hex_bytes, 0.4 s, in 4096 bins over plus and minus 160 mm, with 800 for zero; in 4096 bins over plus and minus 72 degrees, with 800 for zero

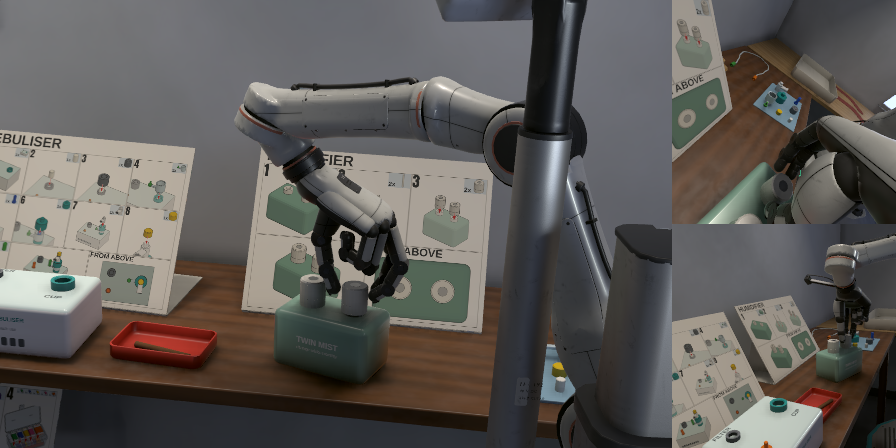R 55 546 1387, 1 100 1, 99 0 -16, 43, tips 21 34 176, 34 99 178, 8 99 178, -14 58 83, -31 58 75. Camera 688, 1 31 95, 100 -5 0

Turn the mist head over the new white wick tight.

80580E7B98067FA4DCAAF8008008008008008008077F07FF80280883B8097F283E
